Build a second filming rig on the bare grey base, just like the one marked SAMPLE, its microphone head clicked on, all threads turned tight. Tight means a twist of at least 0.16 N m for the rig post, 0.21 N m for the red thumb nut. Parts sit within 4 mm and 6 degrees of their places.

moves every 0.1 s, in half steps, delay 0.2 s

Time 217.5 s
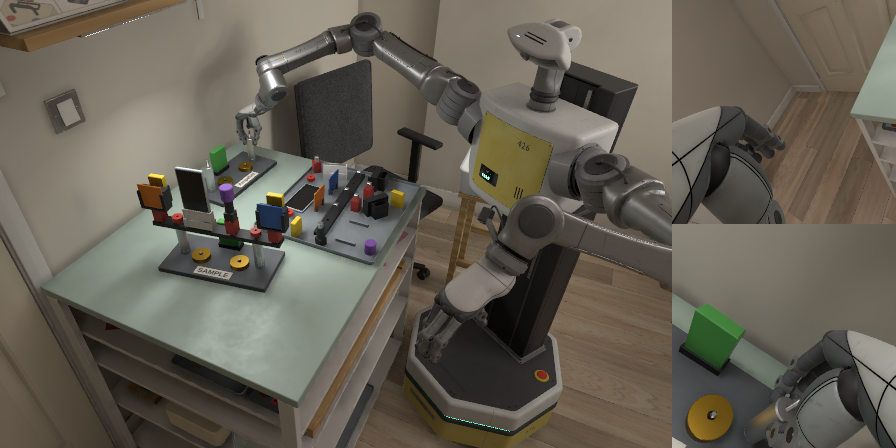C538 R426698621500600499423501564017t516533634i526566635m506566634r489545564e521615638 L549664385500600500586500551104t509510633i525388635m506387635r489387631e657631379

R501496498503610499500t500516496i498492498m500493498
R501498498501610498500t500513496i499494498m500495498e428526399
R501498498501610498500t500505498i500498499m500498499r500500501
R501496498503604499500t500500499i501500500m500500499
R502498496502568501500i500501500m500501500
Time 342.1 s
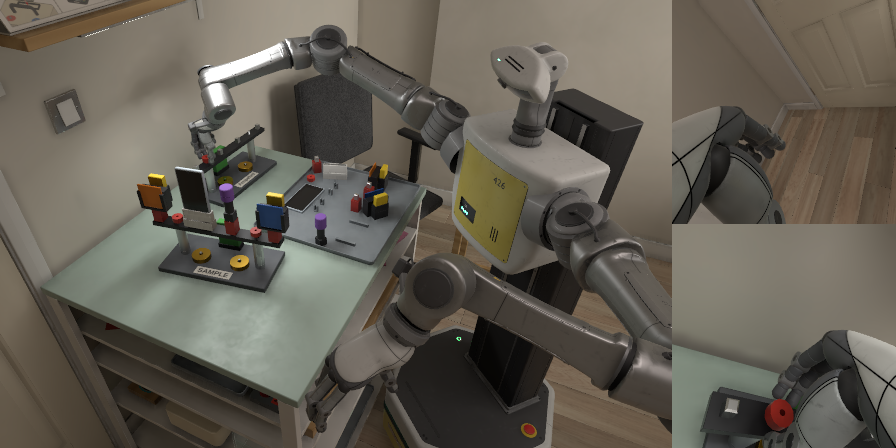C538 R401687573501600501420500560033t514525634i525575635m507575635r489544567e500611592 L507663355500600500593500538104t509510633i525388635m506387635r489387631e613631333

R503498504499432502500t501505500i500494500m500495500
R501496503498470504500t501504500m500500499
Rt501511497i499495499m500495498r500500499
R503496499t503527490i498489496m500488495r500500497
Rt502526490
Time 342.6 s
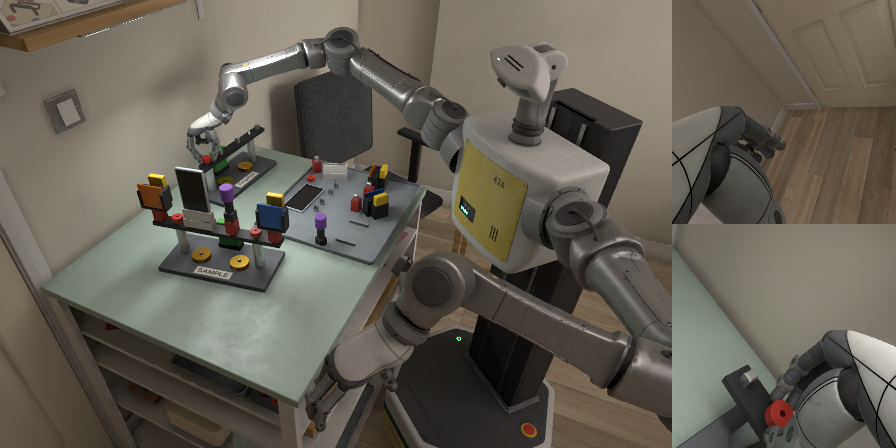C538 R401687573500600501400500505023t515531635i526569636m507571635r489544571e506616601 L507663355500600500593500538104t509510633i525388635m506387635r489387631e613631333

Rt502523492i499489496r500500497
R503496499500526500500t502524492i499488496m499488496r500500497
R503498499500564500500t502524492r500500497
R501496498500590500500t502523492r500500497
R501496498502606501500t502522492r500501497e446470416
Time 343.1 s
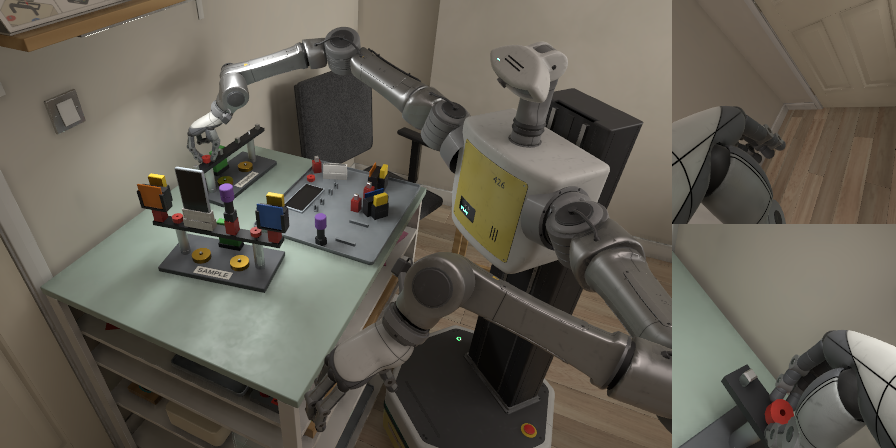C538 R401687573500600500402501518019t516533634i526568635m507569635r489544566e504613598 L507663355500600500593500538104t509510633i525388635m506387635r489387631e613631333

R500496500503612499500t502520493i498490497m500489496r500501497
R502496501503614499500t501519494i498491497m500490496r500501497
R502496501503616499500t501512497i499495499m500494498r500500499
R504496502503616499500t500503500i500499500m500499500r500499501
R504498500503596499500t500501500i500501500m500501500r500499502
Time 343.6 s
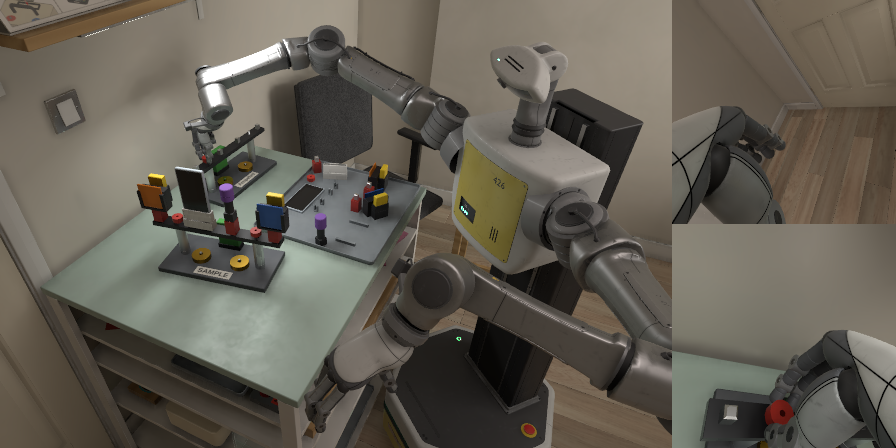C538 R401687573500600499460501592020t516533634i526568635m507569635r489545562e489612575 L507664355500600500593500538104t509510633i525388635m506387635r489387631e613631333

R505498498501552498500t500501500
R504498500501498498500t500501499i500501500m500501500
R506498501501442498500t500500499i500501500m499501500
R506498501500404500500t500497499i500504500m499504500
R504496500499388502500t499496500i500504500e558456594
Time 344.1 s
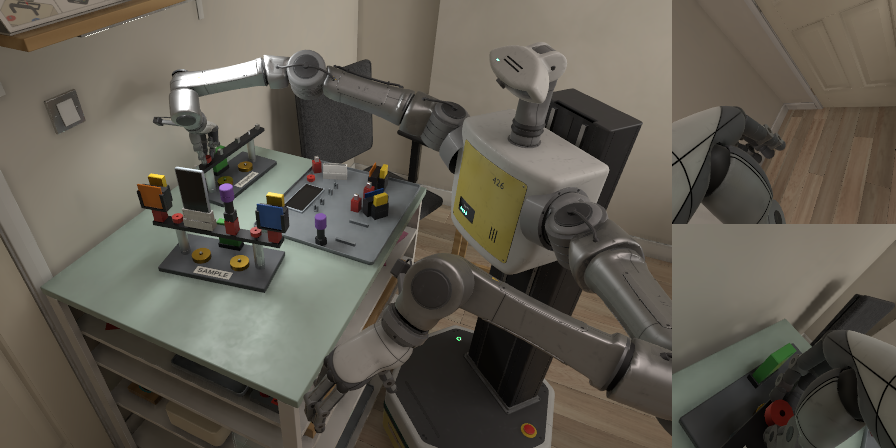C538 R400687573500600500504500600023t515531634i526569635m507571635r489544564e485616568 L507664355500600500593500538104t509510633i525388635m506387635r489387631e613631333

R502496501499386502500t499497500
R503498499500386500500i500502500m501501500r500500503
R503500499497390501500t500503500i499496500m501497500r500499508
R502500501497398501500t501504500i499495500m501495500
R504496502497408501500t501504500i499494500m500495500r500500504
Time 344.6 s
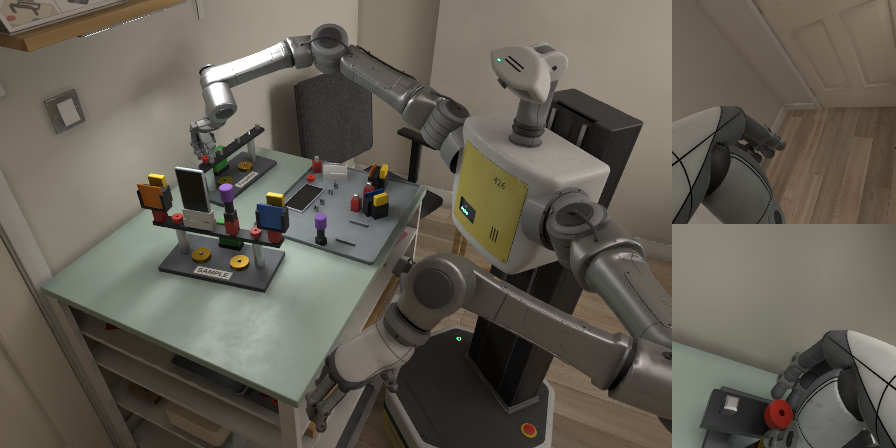C538 R401687573501600501418500557031t515527634i526574635m506574635r489544565e501611593 L507664355500600500593500538104t509510633i525388635m506387635r489387631e613631333

R502494501498440504500t501504501i500497500m500500499
R502496501498474504500t500504499i500496499m500497499
R503496499t502521493i498489496m499489496r500500498
Rt504535485i497482493m499482493r500500497
Rt504534486r500500497
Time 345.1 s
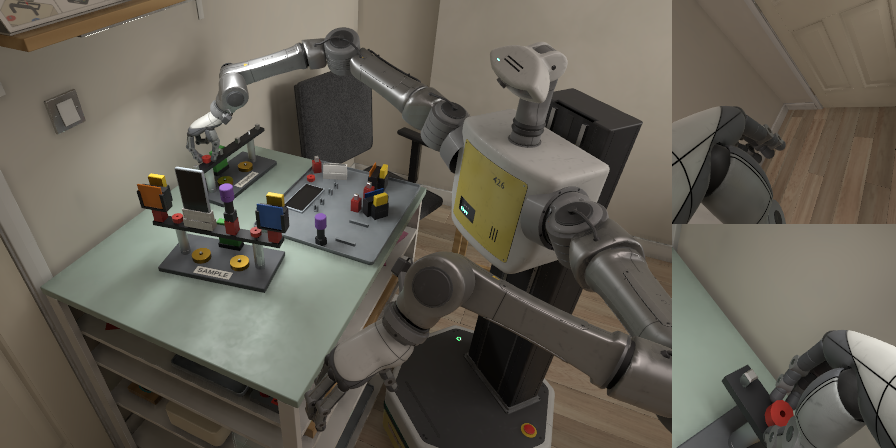C538 R401687573500600501400500505020t516532634i526568635m507569635r489543571e506616601 L507663355500600500593500538104t509510633i525388635m506387635r489387631e613631333

R502496501499504502500t503532486i498483494r500500497
R503496499500534500500t503530488i498484495m500485494r500500497e486480476
R503498499500570500500t502526490i498486496m500487495r500500497
R501496498500594500500t502522492i497488496m500489496r500501497
R501496498501606498500t501518494i498490497m500491496r500501497
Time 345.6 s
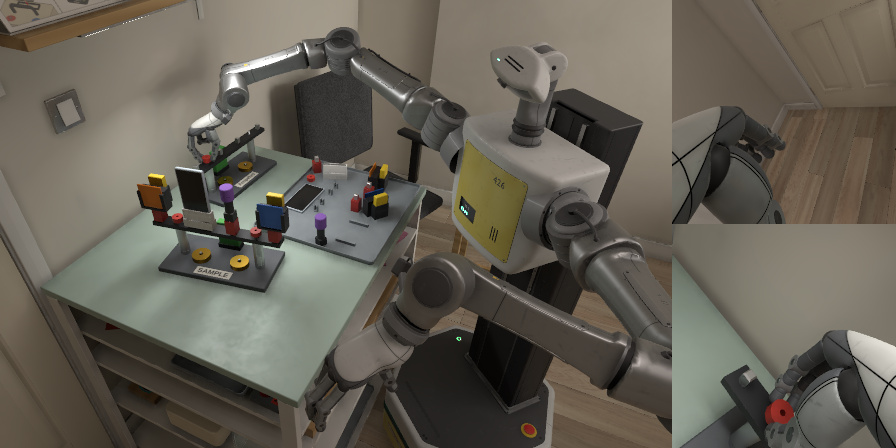C538 R401687573500600500402500521018t516533634i526567635m507569635r489543566e504613597 L507663355500600500593500538104t509510633i525388635m506387635r489387631e613631333

R502498501503614499500t500514496i498492497m500493497r500501497e433488397
R502496501503616499500t500511497i499494498m500494498r500501497
R504496500503616499500t500506498i499497499m500497499r500500499
R504498500503614499500t500501499i500500501m500500501r500499502
R504498500503588499500t500501500i500501500m500501500
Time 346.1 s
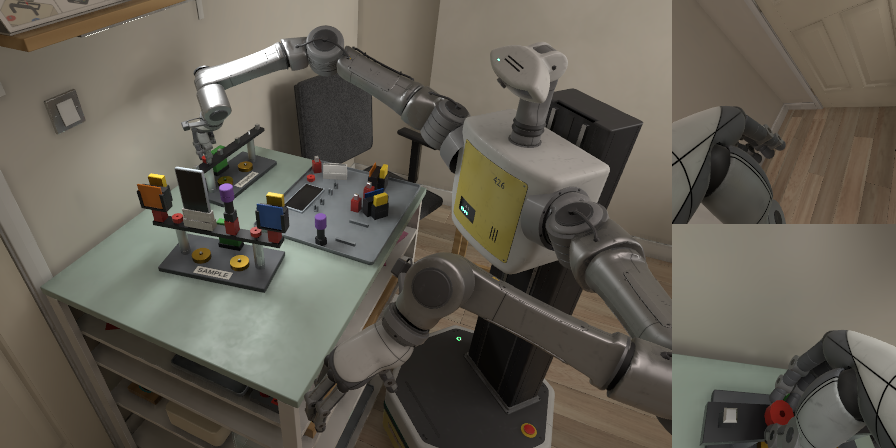C538 R400687573500600499464501593020t515532634i526567635m507569635r489545561e489612574 L507664355500600500593500538104t509510633i525388635m506387635r489387631e613631333

R505498498501542498500t500501500i500501500
R504498500501486498500t500501500i500501500m500501500
R506498501501432498500t500500499i500501500m500501500
R504496500500400500500t499496500i500505500m500505500e552458592
R504496500499390502500t499495500i499506500m500505500r500500504
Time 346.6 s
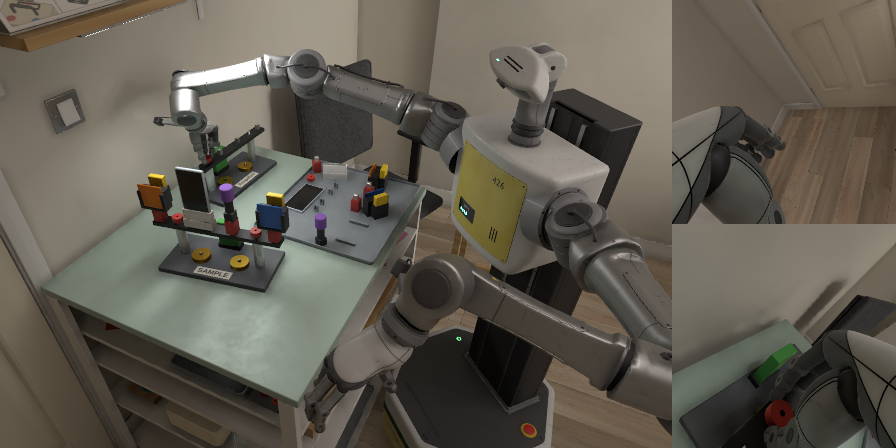C538 R400687573500600500500500600024t515531634i526570636m507571635r489544564e486615569 L507664355500600500593500538104t509510633i525388635m506387635r489387631e613631333

R502498501499388502500i499505499m500503500r500500506
R503498499499386502500t500499500i500502499r500500506
R503498499497390501500t501504501i500494500m500496500r500500504
R503498499497396501500t501505500i500496500m500495500
R502496501499412502500t501505500i500496500m500495500
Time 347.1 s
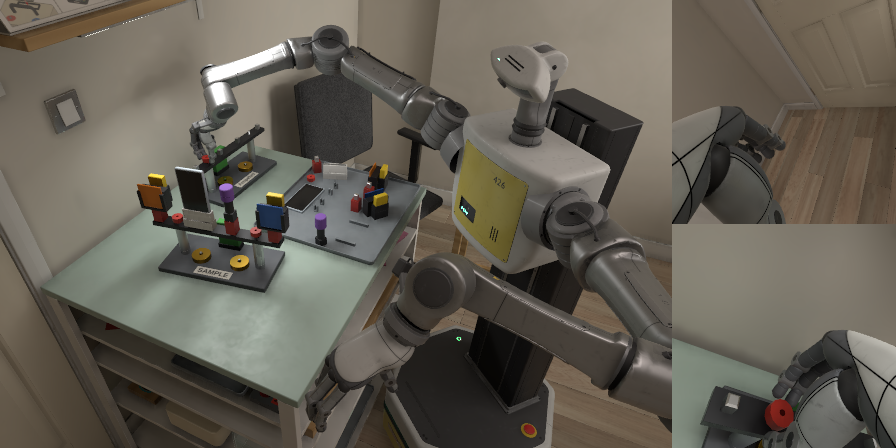C538 R401687573501600501411501545031t515527634i526574635m507574635r489544570e501612594 L507664355500600500593500538104t509510633i525388635m506387635r489387631e613631333

R501496503498450504500i500498500m500499500
R501496503496482503500t501513496i499493498m499494497r500500499
Rt503529489i498486495m499486494r500500497
Rt503532487i498485495m499485493
R503496499500512500500t504536484i498483494m499484493r500500497
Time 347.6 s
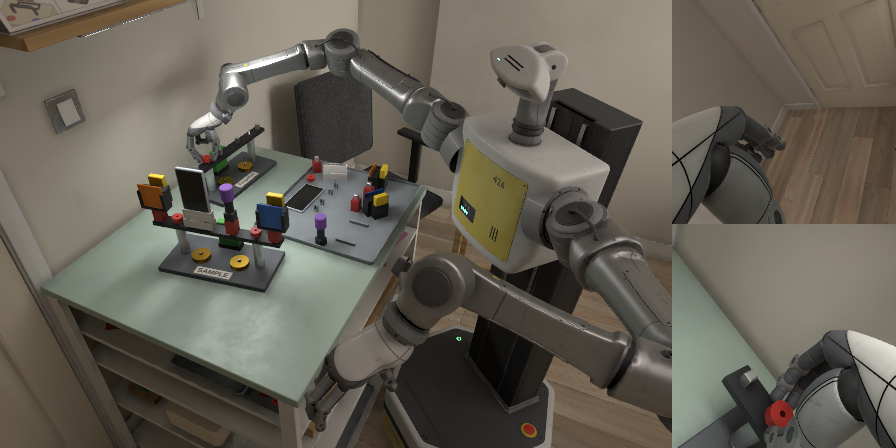C538 R401687573501600500400500505021t516532634i525568635m507570635r489544570e506617601 L507663355500600500593500538104t509510633i525388635m506387635r489387631e613631333

R503496499500546500500t504539482i497482493m499483492r500500497
R501498498500580500500t504536484m500484493r500500497e467466448
R501496498502600501500t503532486i497484495m500485494r500500497
R500496500503608499500t502529488i498486495m500487494r500501497
R502496501503614499500t502525490i498487496m500489495r500501497
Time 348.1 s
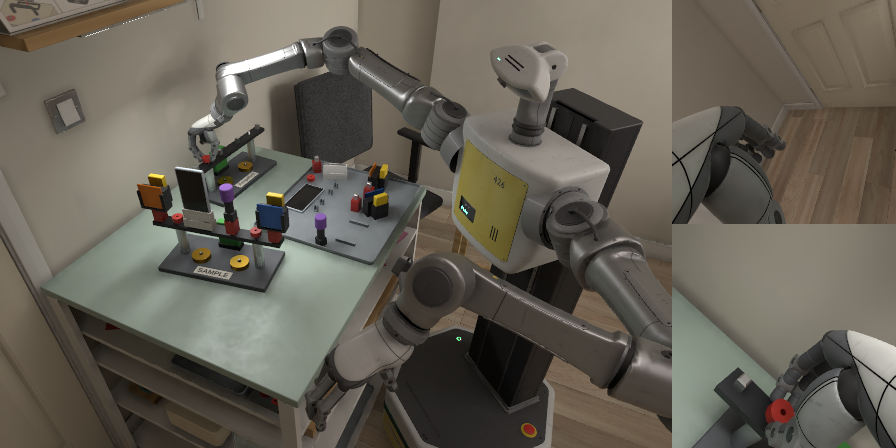C538 R401687573500600499410501544018t516534633i525568635m506569634r489544565e501612593 L507663355500600500593500538104t509510633i525388635m506387635r489387631e613631333

R502496501503614499500t501520493i498490497m500491497
R502496501503614499500t500509498i499496499m500496499r500499500
R504496502503612499500t500501500i500501500m499500500r500499502
R504498500503576499500t500501500m500501500
R505498498501526498500t500501499i500501500
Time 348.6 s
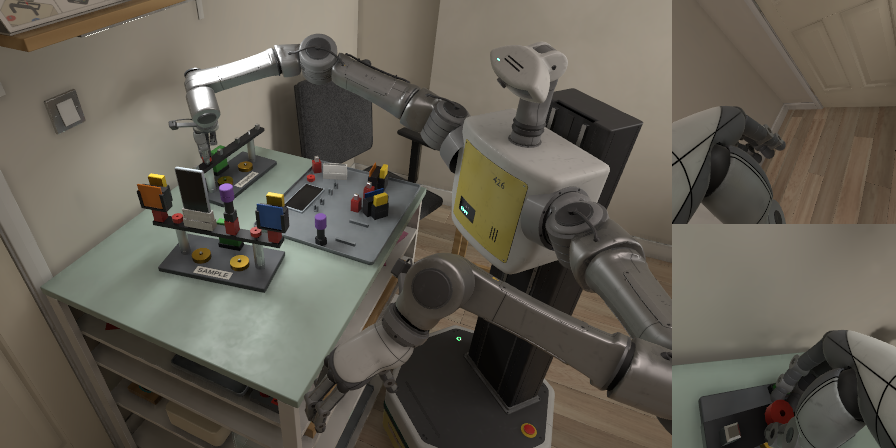C538 R400687573499600499491501600021t516532634i525568635m507569635r489544563e484618568 L507664355500600500593500538104t509510633i525388635m506387635r489387631e613631333

R506496501501468498500t500500499i500501500m500501500
R505498503500420500500t500499499i500502500m500502499e540452568
R504496502500394500500t500497500i500505500m500504500
R504498500500388500500t500497500i500503500m500503500
R503498499499386502500i500501500m500501500
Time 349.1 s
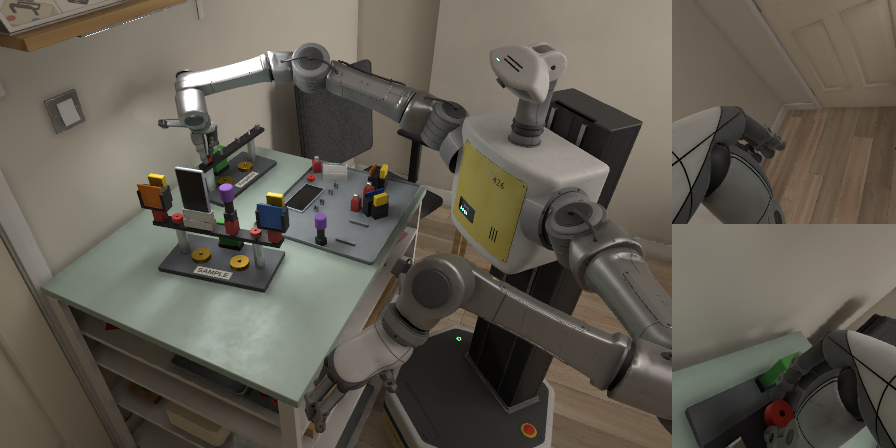C538 R401687573500600500477500597026t515530633i526571635m506572634r489544564e489612576 L507664355500600500593500538104t509510633i525388635m506387635r489387631e613631333

R503498499497386501500t500499501m500500501r500500507
R503498499497392501500t500503501i500496501m500497501
R503498499497400501500i500496500m500496500
R502496501499420502500t501505500i500495500m500495500
R501496503498458504500t500504499i500498499m500498499
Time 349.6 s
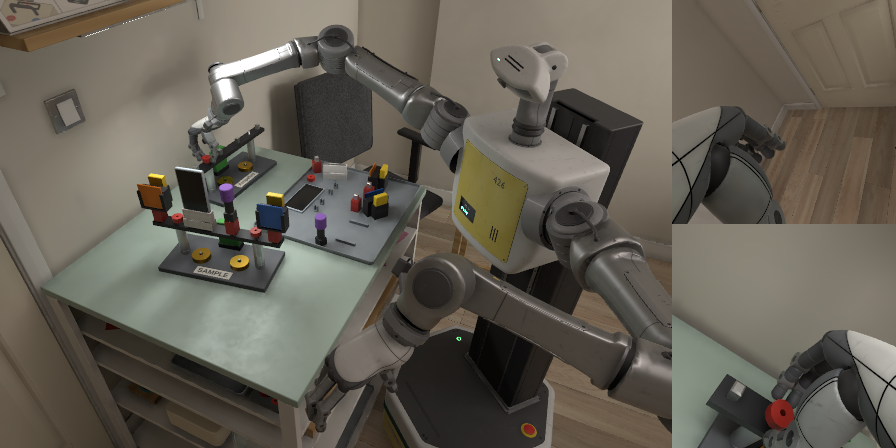C538 R401687573501600501405501532027t515529634i526572636m506573636r489544570e504615598 L507663355500600500593500538104t509510633i525388635m506387635r489387631e613631333

R502496501t501516495i499492498m500493497r500500498
Rt503530488i498486495m500487494r500500497
Rt504535485i497483494m500484493r500500497
Rt503533486r500500497
R503496499500516500500t503533486i497483494m499484493r500500497e490488485
